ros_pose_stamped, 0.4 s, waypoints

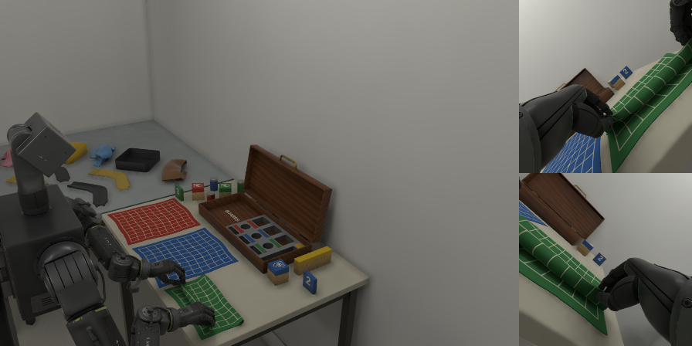R 428 -143 32, 57 -2 -82, 82 -2 57, 2, tips 13 35 103, 18 50 105, 4 49 105, -10 48 102, -23 50 92. L 439 66 33, 56 -15 -82, -79 21 -57, 0, tips 14 -38 101, 19 -51 106, 3 -47 104, -10 -47 102, -23 -49 92. Base. Camera -66 -1170 1048, 50 76 -42, 84 -54 2
right_pose: {position: {x: 0.4283, y: -0.1429, z: 0.0323}, orientation: {x: 0.684, y: 0.665, z: 0.208, w: 0.216}}
right_gripper: {position: 0.0018}
right_thumb: {thumb_x: 0.0133, thumb_y: 0.0349, thumb_z: 0.1031}
right_index: {index_x: 0.0179, index_y: 0.0495, index_z: 0.1055}
right_middle: {middle_x: 0.0037, middle_y: 0.0490, middle_z: 0.1052}
right_ring: {ring_x: -0.0103, ring_y: 0.0482, ring_z: 0.1023}
right_little: {little_x: -0.0234, little_y: 0.0500, little_z: 0.0919}
left_pose: {position: {x: 0.4385, y: 0.0660, z: 0.0327}, orientation: {x: -0.582, y: 0.756, z: -0.239, w: 0.183}}
left_gripper: {position: 0.0000}
left_thumb: {thumb_x: 0.0140, thumb_y: -0.0385, thumb_z: 0.1014}
left_index: {index_x: 0.0185, index_y: -0.0515, index_z: 0.1057}
left_middle: {middle_x: 0.0030, middle_y: -0.0470, middle_z: 0.1043}
left_ring: {ring_x: -0.0103, ring_y: -0.0471, ring_z: 0.1020}
left_little: {little_x: -0.0232, little_y: -0.0495, little_z: 0.0920}
base: {forward: 0.0000, left: 0.0000, turn_left: 0.000}

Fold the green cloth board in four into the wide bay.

right_pose: {position: {x: 0.4269, y: -0.1430, z: 0.0354}, orientation: {x: 0.684, y: 0.665, z: 0.208, w: 0.216}}
right_gripper: {position: 0.0211}
right_thumb: {thumb_x: 0.0124, thumb_y: 0.0205, thumb_z: 0.1047}
right_index: {index_x: 0.0177, index_y: 0.0584, index_z: 0.1053}
right_middle: {middle_x: 0.0031, middle_y: 0.0580, middle_z: 0.1053}
right_ring: {ring_x: -0.0103, ring_y: 0.0589, ring_z: 0.1023}
right_little: {little_x: -0.0235, little_y: 0.0600, little_z: 0.0919}
left_pose: {position: {x: 0.4367, y: 0.0660, z: 0.0350}, orientation: {x: -0.582, y: 0.756, z: -0.239, w: 0.183}}
left_gripper: {position: 0.0229}
left_thumb: {thumb_x: 0.0124, thumb_y: -0.0197, thumb_z: 0.1045}
left_index: {index_x: 0.0175, index_y: -0.0582, index_z: 0.1050}
left_middle: {middle_x: 0.0037, middle_y: -0.0583, middle_z: 0.1052}
left_ring: {ring_x: -0.0103, ring_y: -0.0590, ring_z: 0.1019}
left_little: {little_x: -0.0233, little_y: -0.0598, little_z: 0.0920}
